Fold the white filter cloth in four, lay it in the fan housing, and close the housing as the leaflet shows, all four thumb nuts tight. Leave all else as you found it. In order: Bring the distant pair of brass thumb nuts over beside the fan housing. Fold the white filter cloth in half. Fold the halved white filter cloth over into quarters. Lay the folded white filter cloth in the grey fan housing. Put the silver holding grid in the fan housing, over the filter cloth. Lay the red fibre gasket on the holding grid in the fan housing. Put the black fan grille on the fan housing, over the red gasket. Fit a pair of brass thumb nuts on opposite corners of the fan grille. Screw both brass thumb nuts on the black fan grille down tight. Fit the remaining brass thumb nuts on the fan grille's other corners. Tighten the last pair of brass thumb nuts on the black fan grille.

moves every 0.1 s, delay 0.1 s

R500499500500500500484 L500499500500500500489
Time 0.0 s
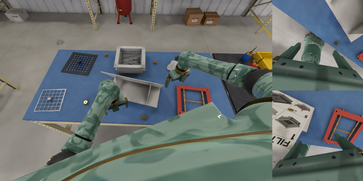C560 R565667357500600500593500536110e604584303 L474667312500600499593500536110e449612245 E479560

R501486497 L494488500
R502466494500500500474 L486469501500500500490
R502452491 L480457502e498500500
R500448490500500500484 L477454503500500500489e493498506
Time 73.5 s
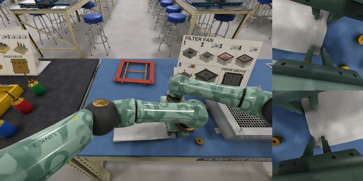C546 R542643336494600495400494493026e600570295 L545642314493599513600506507026e479573293 E500546

R492504499500500504500 L493504500499500504500
R493504500499500504492 L492504501500500504492
R492504499499499504500 L491504501500500504500
R493504500499499503493 L491504501499500503492
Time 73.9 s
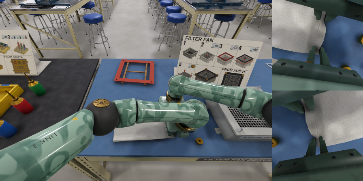C546 R541643336491599494401490493014e600571295 L544642313490599513599510507016e480573293 E500546

R492504500499500503493 L491504501499500503492
R494504500 L493505500
R496504500
R496504500 L497504500
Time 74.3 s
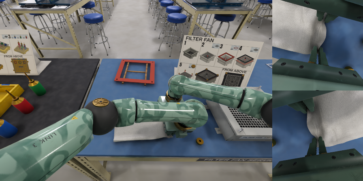C546 R539643336489599494401488493009e599571295 L542642314487598512599512507008e479573293 E500546

L497504500500500500500
hold
hold
hold
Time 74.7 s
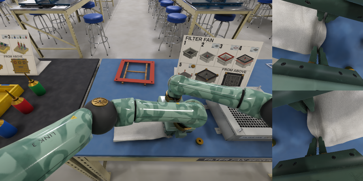C546 R539643336489599494401488493009e599571295 L541642313487598512599512507007e479573294 E500546

hold
R497502500 L499502500
R498501500 L499501500
hold
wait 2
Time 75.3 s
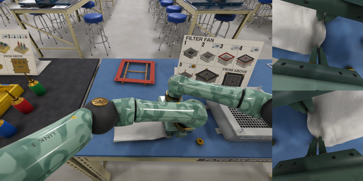C546 R538642336488599493401487493008e600571295 L541642313487598512599512507007e479572293 E500546

R492489499501500497500e494490507 L491490499500500498500
R483478499501500495500 L482478498500500495500
R478471499501500494500 L477472498500500494495
R478472497500500494500 L477472497500500494500
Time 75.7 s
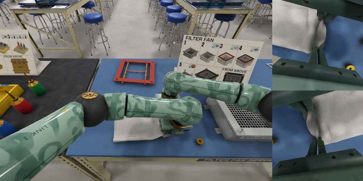C546 R533635335493600494400493493006e596566298 L536635313493599513600506507002e469569299 E500546

R477474497500500494500 L477474497500500495500
R474476498500500495500 L474476497500500496500
R469480498500500497500 L468480498
R465483497 L464483498
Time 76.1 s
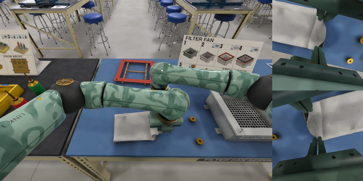C546 R522625334500600495400500493006e585559304 L525625312499599514600500507002e453564305 E500546

R463488497 L462487497
R463492498 L461491496499499500500
R463498497500500497500 L462498497499499497500e455504498
R463504497501499493500 L463504497500499494500
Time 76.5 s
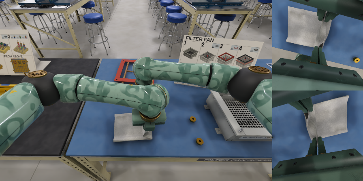C546 R506622333502600494400502493006e571557307 L509621311501599513600498507002e436562306 E500546

R463510497501499492500 L463509497500499492500
R465512498501499492500 L465512497500500492500
R471514498501500494500 L470514497500500494500
R475514498501500497500 L475515497500500496500
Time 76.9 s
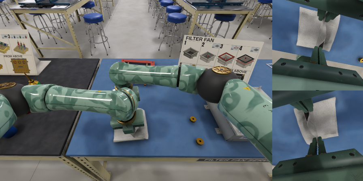C546 R492627332513599495401513492006e550558306 L495626310512598514599487508002e417568299 E500546

R480516498501500499495 L480515498
R481516498 L482516498
R482516499 L482516498
R482516499 L482516498
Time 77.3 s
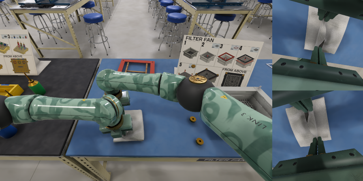C546 R483634331515599495401514492004e538563302 L486633309513598514599486508002e408573294 E500546

R482517499 L482516498
R483515499 L484515498
R489510499 L490509499
hold
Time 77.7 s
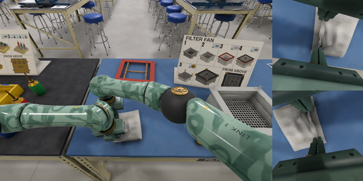C546 R477640331515599495401514492004e529567297 L480639308513598514599486508002e402575289 E500546

hold
L501501500
hold
hold
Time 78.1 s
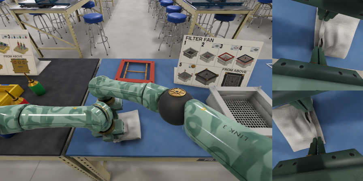C546 R477640331515599496401514492004e528567297 L480639308513598514599486508002e402575289 E500546

hold
R500500500500500500518 L500500499500500500520
hold
R500500499 L500499500
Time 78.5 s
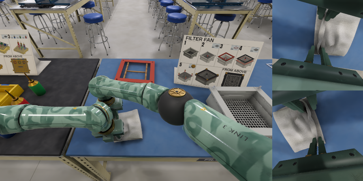C546 R477640331515599496401514492022e528567296 L480639308513598514599486508022e402575289 E500546

hold
R500499500500500500518 L501499500500500500520
R494497499500500504500 L493498499500500505500
R484494498499500510507 L482494499500500511507
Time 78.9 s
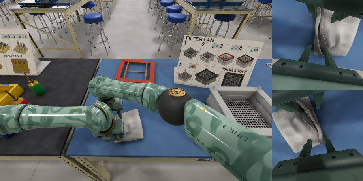C546 R476639331513599495401512492040e529567297 L479639308510599513599489508042e402575290 E500546

R481488499499500513500 L479486499500500514500
R483481498499500513500e515491510 L481478499499500513500
R490476499500500510500 L483472498499500510500
R497472501500500506500 L484468498499500507500
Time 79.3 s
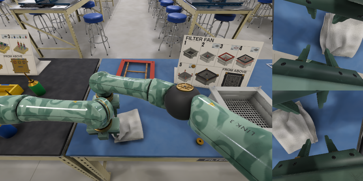C546 R469632330496600495400495492047e535564300 L471631308494599513600506508049e403566294 E500546

R505470502500500503500 L478467497
R513468504500500501503 L469468496500499500500
R521467507500500498500 L462470495500500497500
R527468508499500496500 L461471494500500496500e456486464
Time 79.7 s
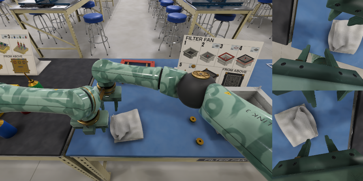C546 R474619333494600495401493492050e543557305 L459617306493599513600506508049e391555288 E500546

R530468509499500495500 L460471494500500496500
R532468509500500495500 L460471494500500496500
R524476507500500496500 L471478495500500497500
R512489503 L487490497
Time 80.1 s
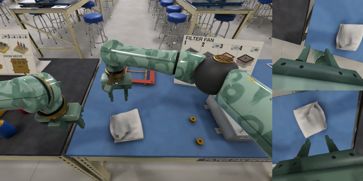C546 R486607336500600495400499492050e551549308 L443606304499599513600500508049e376550271 E500546

hold
R501500500 L500500501
hold
hold
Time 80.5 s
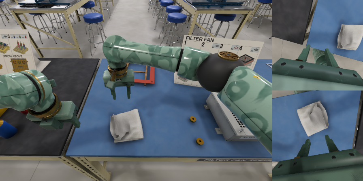C546 R486606336500600495400500492050e551548308 L443605304499599513600500508049e376549270 E500546

hold
R500500499
hold
R500500499
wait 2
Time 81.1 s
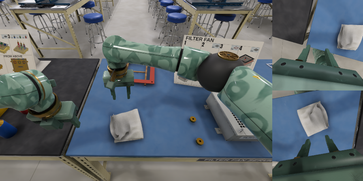C546 R486606336500600495400500492050e551548308 L443605304499599513600500508049e376549270 E500546

R503515492501498500504
R505530484502497500509
R507537481502496500500e514519500
R507536481502496501505
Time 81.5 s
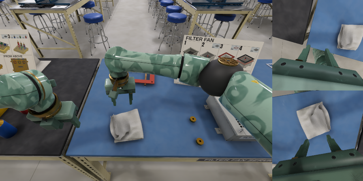C546 R488616331501600497401500488059e555554308 L443605304499599513600500508049e376549270 E500546

R506536481501497501500
R505536481501497500504
R502535484502497500500
R497533487502497500500
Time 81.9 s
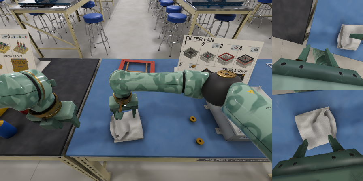C546 R490632324500600499401500484068e559563306 L443605304499599513600500508049e376549270 E500546

R493525492
R492518496
R492514498
R492512497
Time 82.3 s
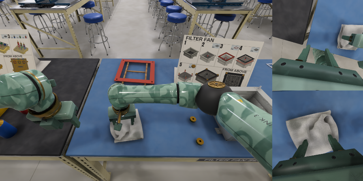C546 R487641322500600500402500482068e555569304 L443605304499599513600500508049e376549270 E500546

R494507489500502500500
R498504481500504500500
R500504477500505500500
R501504476500505499500
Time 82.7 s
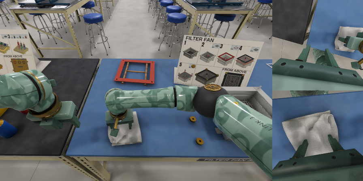C546 R485642315499600500401499487068e555570304 L443605304499599513600500508049e376549270 E500546

R502504475499505499500
R501504475499505499500
R501504475499505499500
R501504475500505498500
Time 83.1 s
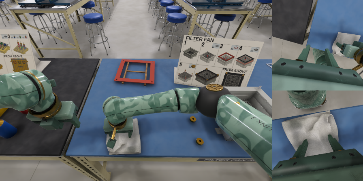C546 R485642306499600500400499494068e556570304 L443605304499599513600500508049e376549270 E500546

R502504475500505498500
R501500476499505499500
R501482483
R501462492
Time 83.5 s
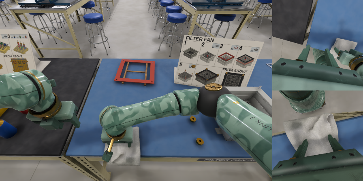C546 R485639297499600500400499501068e556568305 L443605304499599513600500508049e376549270 E500546

R501455495
R501458494
R500459493
R500458492
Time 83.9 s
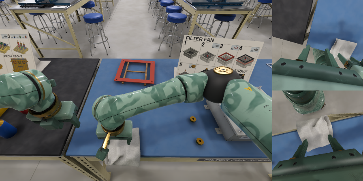C546 R485621295499600500400499501068e556555308 L443605304499599513600500508049e376549270 E500546

R500457492
R500459492
R500474495
R500490497
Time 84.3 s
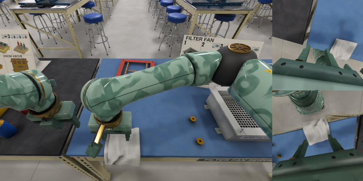C546 R485605292499600500400499501068e556542308 L443605304499599513600500508049e376549270 E500546

hold
hold
hold
hold
B496500500
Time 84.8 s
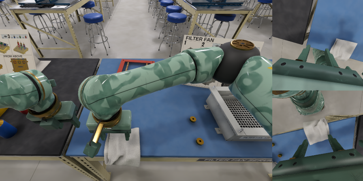C546 R485605292500600500400500501068e555542308 L443605304499599513600500508049e376549270 E500546

B485500499
B469500498
B455500497
B446500497
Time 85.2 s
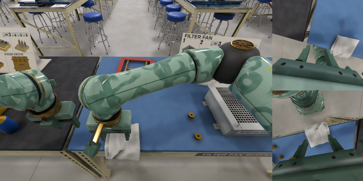C546 R485605292500600499400500501068e555542308 L443605304499599513600500508049e376549270 E500546

B445500497
B451500497
B462500498
B476500499
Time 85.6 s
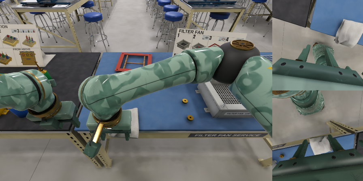C546 R485605292500600500400500501068e555542309 L443605304499599513600500508049e376549271 E500546

hold
hold
hold
hold
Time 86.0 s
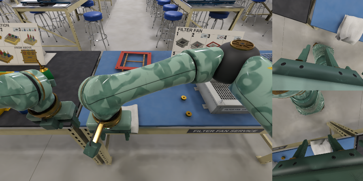C546 R485605292500600500400500501068e555542308 L443605304499599513600500508049e376549270 E500546

hold
hold
hold
R501505510500517500512 L492498503
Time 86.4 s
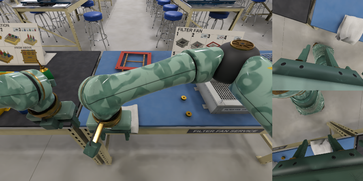C546 R485605292500600500400500501068e555542308 L443605304499599513600500508049e376549270 E500546

R502509518500535500524 L483496504
R503511522500542500500 L479495505
R503511523500542500512 L479495506
R503512524501542500500 L479495506
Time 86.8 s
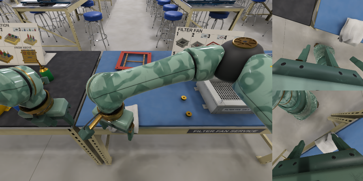C546 R486610300500600499415500553104e557540308 L435604306499599513600500508049e372548264 E500546

R503512523501542500500 L479495506
R502511522501542500500 L479495506
R502511523500542500500 L480495505
R503511523500542500500 L480495505
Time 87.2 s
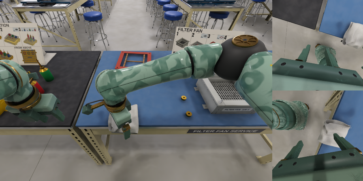C546 R487615310500600499462501593104e556539308 L426602309499599513600500508049e369547257 E500546

R503512521503539501500 L481495506
R502516513512525501500 L488497504
R501521504521509501500
R500522498526501500500
